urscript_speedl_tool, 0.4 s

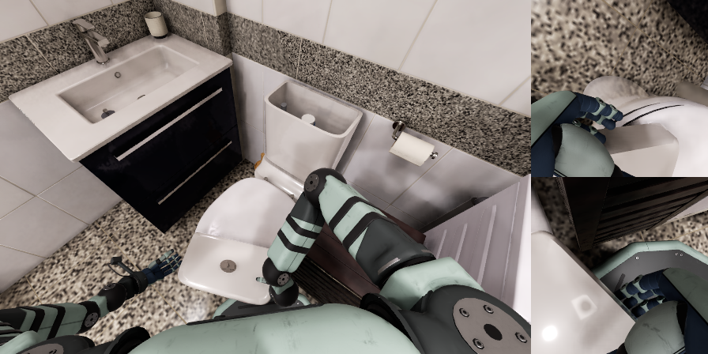R 12 795 101, -63 73 26, 72 67 -16, 69, tips 13 -3 104, 18 78 106, 3 79 105, -11 77 103. L -321 781 189, 69 6 72, 13 -99 -3, 72, tips 13 3 105, 18 -82 106, 4 -82 105, -15 -75 102. Camera 1281, 0 83 55, 100 0 0

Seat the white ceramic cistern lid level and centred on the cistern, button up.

speedl(in_tool([0.041, 0.065, -0.018, 0.25, 0.25, 0.08]), a=5) # right
rq_move(71) # right
set_thumb([0.000, 0.000, 0.000]) # right
set_index([0.000, 0.013, -0.001]) # right
set_middle([0.001, 0.005, 0.002]) # right
set_ring([-0.001, 0.020, 0.000]) # right
speedl(in_tool([0.022, -0.046, -0.015, 0.00, 0.00, 0.00]), a=5) # left
rq_move(28) # left
set_thumb([0.000, 0.000, 0.000]) # left
set_index([0.000, 0.000, 0.000]) # left
set_middle([0.000, 0.000, 0.000]) # left
set_ring([0.004, -0.005, 0.002]) # left
